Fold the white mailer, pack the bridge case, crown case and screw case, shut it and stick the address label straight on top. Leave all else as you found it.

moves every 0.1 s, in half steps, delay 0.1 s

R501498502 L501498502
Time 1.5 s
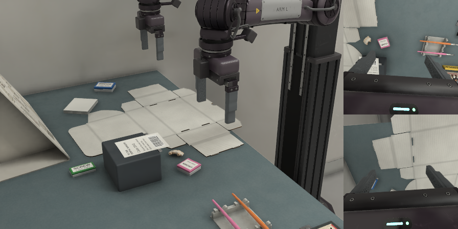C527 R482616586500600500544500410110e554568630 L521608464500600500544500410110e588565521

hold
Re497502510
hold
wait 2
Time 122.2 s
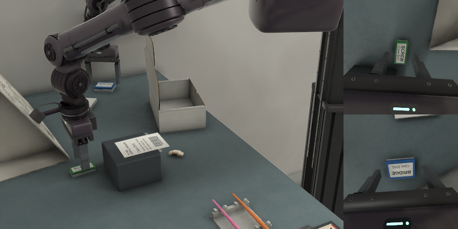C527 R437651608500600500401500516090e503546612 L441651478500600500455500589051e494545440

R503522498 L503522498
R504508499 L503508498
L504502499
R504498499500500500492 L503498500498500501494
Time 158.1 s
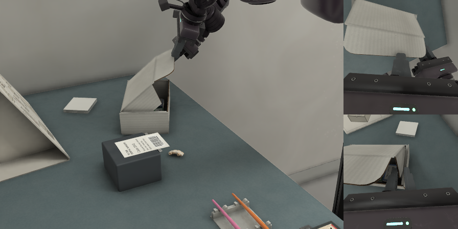C527 R487622578430569483481504598013e557535656 L499607553464588530499468595000e543536461

R462448499499476461500e488456491
R458454476498474454500
R457466455497472452500
R458482429492470456540
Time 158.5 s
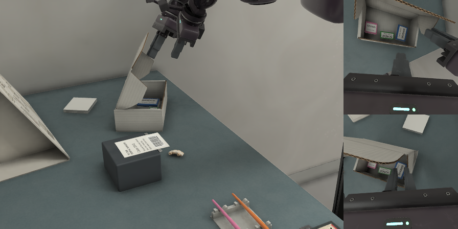C527 R477613574459586470465516592013e550526650 L499607553464588530499468595000e543537461

R461506410490472463540
R464524400489474468540
R464528397489476471540
R467538405490478473540
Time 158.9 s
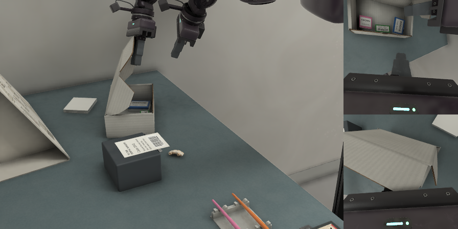C527 R468616554490590457454534582030e533528627 L499607553464588530499468595000e543536461

R474554415491482477540
R485564432493486483540
R498566457496492491537
R509558478
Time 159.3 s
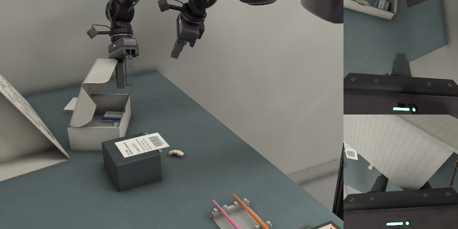C527 R463628539506587452450545575053e526537602 L499607552464588530499468595000e543536461

R511538494
R510516503
hold
hold
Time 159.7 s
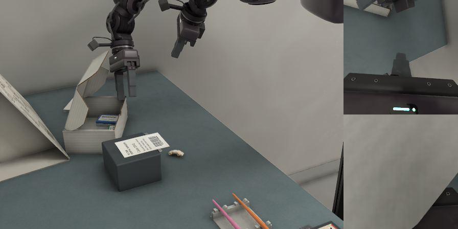C527 R465631537506587451450545574088e526540601 L500606553463588530499468595000e543536461

hold
hold
hold
hold
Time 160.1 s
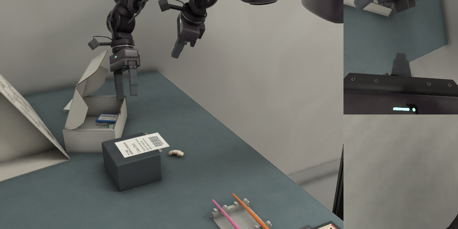C527 R465631537506587452450544574088e526539600 L499607552464588530499468595000e543537461

R503516508
hold
L498500501
L497500502
L498500504
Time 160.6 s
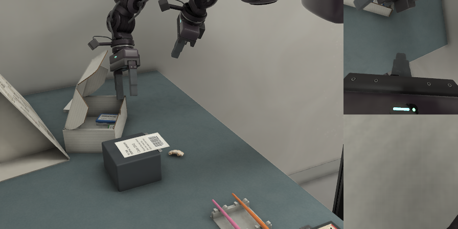C527 R464631537506587452450544574088e526540600 L499607553464588530499468595000e543537461

hold
hold
R506510508 L497498485497502500536
R507502510 L492494466494506499500
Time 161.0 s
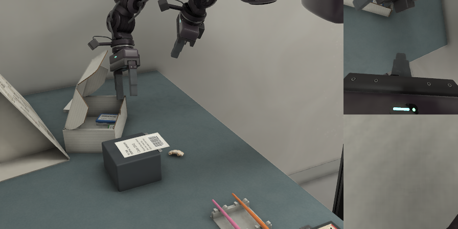C527 R465631537506587452450544574089e526539601 L499607552464589529500469595000e543536461

R510488507 L486490441490510500500
R515472507 L484486417487514502500
R515456507502500503500 L482484401482516503500
R512450516506500508460 L479482394481520501500
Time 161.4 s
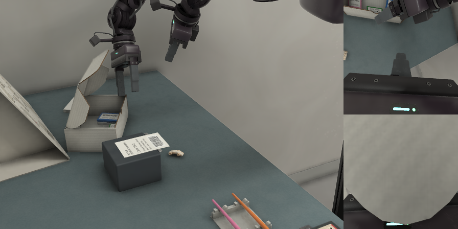C527 R466627539505588453450543575090e526535607 L494605535466591524509478597000e546532451

R506446538514498519460 L468486397480522503500
R496444558524496532460 L456490400479524505500e517470473
R479442573532494543500e515434544 L447496408478530507500
R465442578538494549460 L437496412476534508500
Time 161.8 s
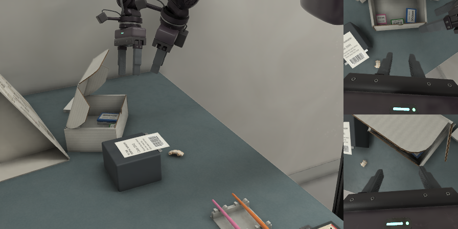C527 R465615551486594468441518579064e530524619 L484602513466593516529494596036e551525443

R445446560537494547472 L431498414477536509500
R436464542532496541500 L429504421478536511500
R444476519521498529500 L417504435480536513500
R462490506512498516500 L410506452482536513500
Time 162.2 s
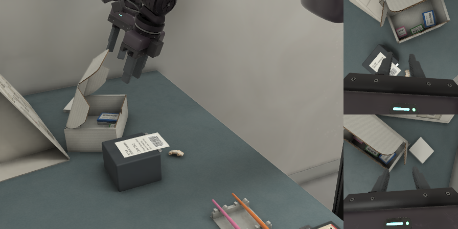C527 R452606560459590489439481577037e530515618 L467603497463592510553512584036e550523444

R481496501 L409508475488532514500
L415508493493526510500
L438506504496516508500
L463506507
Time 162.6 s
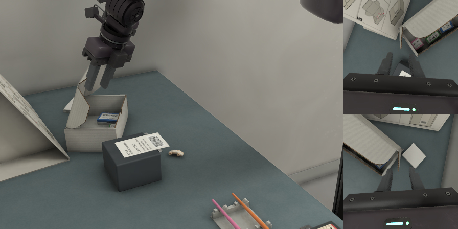C527 R449606561456590491439478576036e530515617 L449605493458590512567522571036e545524455

L486504505
hold
hold
hold
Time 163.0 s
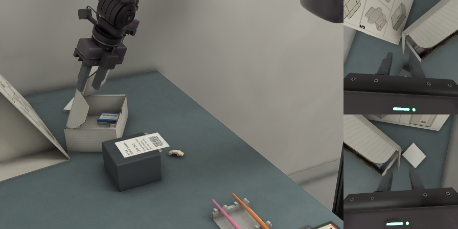C527 R450606561456590491439478576036e530515617 L446605494457590512567522571036e544525457

hold
L503498500500502500500
hold
L503498500500500500500
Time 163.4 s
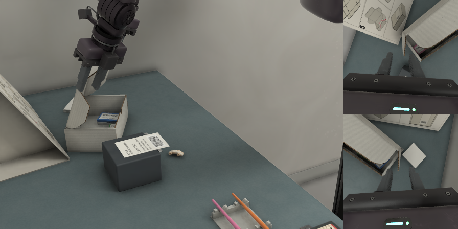C527 R450606561456590491439478576036e530515617 L446605494458590513568522570036e544525457

hold
hold
R506522498489510516493 L510524503508500514492
R509544496481516529488 L512544506517498527488
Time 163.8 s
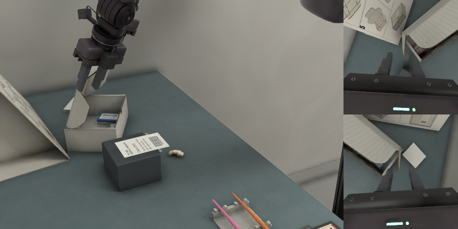C527 R450607560452587489442478578036e530517619 L446607495454588515567523571036e545527454

R499550496485512521500 L502550506513498520500
R480544493493504508480 L484544509506498508480
R474538495 L477540509501500502500
R480530497500500500477 L482530506500500500484
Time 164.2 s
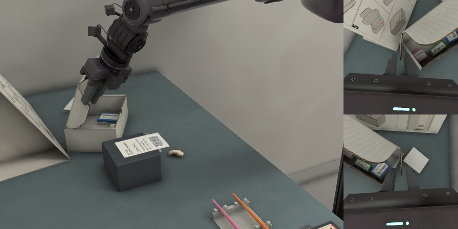C527 R447618559444582487448478583016e530525619 L444618496446582519564525573016e546535452

R493512498 L494512505
R504500499
hold
R503500498500502500500 L504500502502498499500
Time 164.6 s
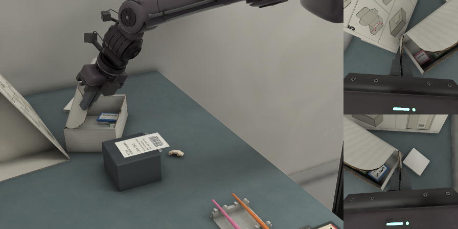C527 R445619559443581487449478583002e529526618 L443619497446582519563525573002e545536454

R501498494496510495500 L503500508506482495500
R502498489491524492500 L505498514516462491500
R503496480484546489500 L507498522520444487500
R504496475479564488500e486522443 L507496527522432486500
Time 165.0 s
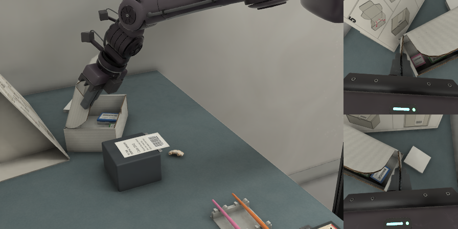C527 R445619557445583492466486593002e528528614 L443619499446583513542514590002e544538457

R506498471477568492500e486524441 L509498528523432491500
R507500472479560498500e492528449 L510502527520438497500
R519506486486538508500e497520482 L523506525515458507500
R533510501493514515500 L541510522507478512500
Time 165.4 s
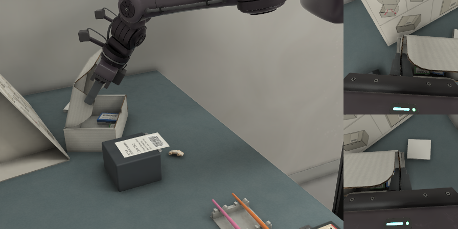C527 R446619553444583504508501600002e526532607 L445619504444583500499499600002e544542461

R552514516497500520500 L563516525503488518500
R566518526498492524500 L581518532502492523500
R574522533499488528500 L593522538500492527500
R578524535500488530500 L595522542499490528500
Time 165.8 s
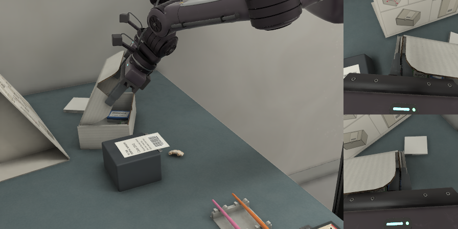C527 R459623557429571500504503600002e530533620 L460623510430571496491497600002e549547450

R578526535497488530500 L595524544497490530500
R574524533497488530500e514494532 L591524542499492528500
R559520526499490523500e502490506 L575520534498494524500
R541516519499492516500e491490484 L553514525497498517500
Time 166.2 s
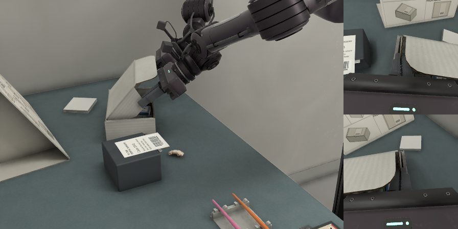C527 R474628565416554494496505600002e533531628 L479628518417555489484496599002e549551452

R531514512500492513500e499516498 L540510518496498515500
R533512511500492513500e516556528 L537510517496498515500
R533514515501492514500e527582537 L541510522496498515500
R534514519502490516500e529586529 L544512522495500516500
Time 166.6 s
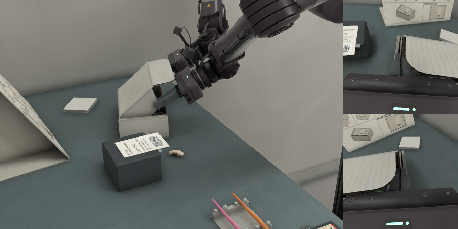C527 R480631568411544489490505599002e535540630 L487631521412545486482496598002e546551459

R527510517502492513500e523562518 L536508518495500514500
R515506507e511532504
Re503510500
L500498497
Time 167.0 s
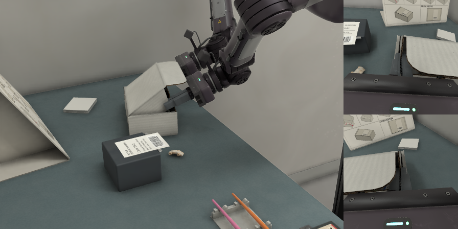C527 R484633571409539487487503599002e538548632 L492633523410540484482497598002e545552464

hold
hold
R503500498501500502511
hold
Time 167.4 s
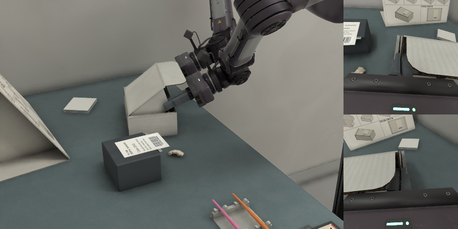C527 R484633571409539487487503599002e538548632 L492633523409539484482497598002e545552464

hold
hold
hold
hold
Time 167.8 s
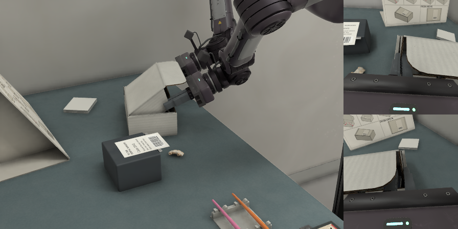C527 R484633570409539487487503599013e538549631 L492633523410540485482497598002e545552464

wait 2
R504496499
R513492500e507504510
R523486511e516504525
R531482525e524500539
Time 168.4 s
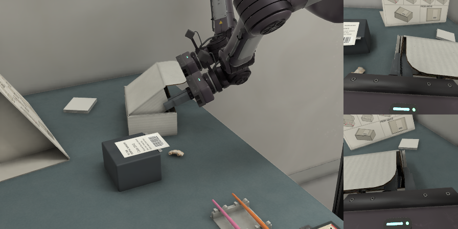C527 R486631571409539487487503599013e539549634 L492633523409540485483497598002e545551464

R523474538501496494500e543480568
R504466546503492483500e570448602
R490462537504488475500e588434606
R489464516503484470500e573440575
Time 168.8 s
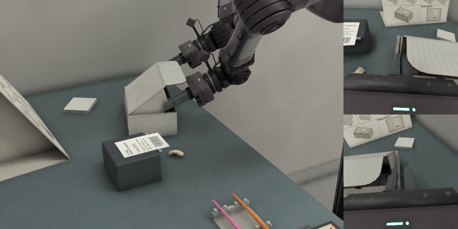C527 R487625580415549483482503598013e553541652 L492633523409540485482497598002e545552464

R490468503505484469500
R489470498506486468500
R489470498506484468500
R484468492506480461500
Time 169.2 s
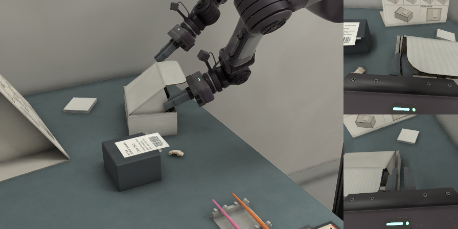C527 R484618580430567475471506596013e561531659 L492633523410540485482497598002e545552464

R477466485507476452540
R469478461503474450540
R463498430497472452540
R458514406493472453540
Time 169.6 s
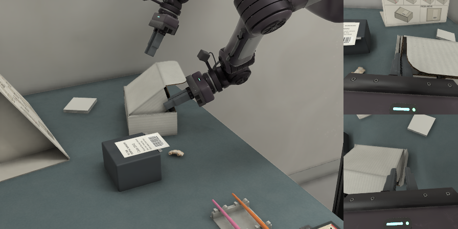C527 R477614572463586465458518589033e548524648 L492633523409540485482498598002e545552464

R456520396490472456540e400502365
R461524400490474463540
R466524411492478469529
R475532422492484476500
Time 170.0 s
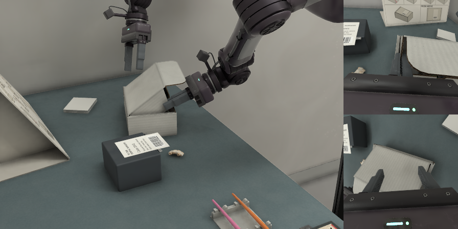C527 R467619551498589454450539578090e530527620 L491633523410540485482497598002e545551464

R481550430495490486500
R488564444498496494500
R499560466499498498500
R509548486
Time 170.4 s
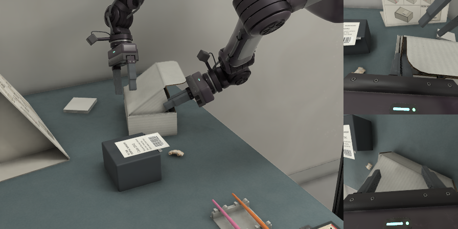C527 R464632538508587452449545574090e526537600 L492633523409540485482497598002e545551464

R512530499
R510514503
hold
L502498499500500503500
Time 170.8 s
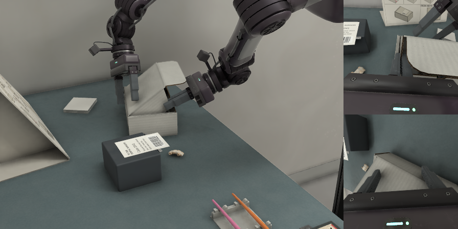C527 R465636538507587452449545574091e526540600 L492633523410540485482497598002e545552464

hold
hold
R503502500 L500496500501500502511
R506504501
R506504501
